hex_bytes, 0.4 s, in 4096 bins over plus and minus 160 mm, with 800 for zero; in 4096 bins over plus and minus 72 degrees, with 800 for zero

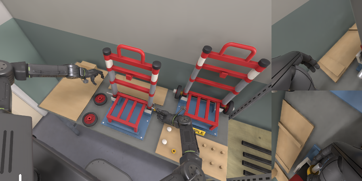R 127 815 413, -86 -8 51, 6 96 26, 16, tips 13 23 104, 20 51 106, 5 52 105, -8 36 47, -18 35 42. L -245 756 597, 19 98 -1, -60 11 -80, 51, tips 13 -7 104, 20 -71 106, 5 -72 105, -9 -34 55, -18 -33 50. Base. Camera 890, 0 83 56, 100 0 0

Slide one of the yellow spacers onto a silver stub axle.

800800800800800800FD68008008008008008008008008008008008008008008008008008008008008005D9800800800800800800800800800800800800800800800800800800
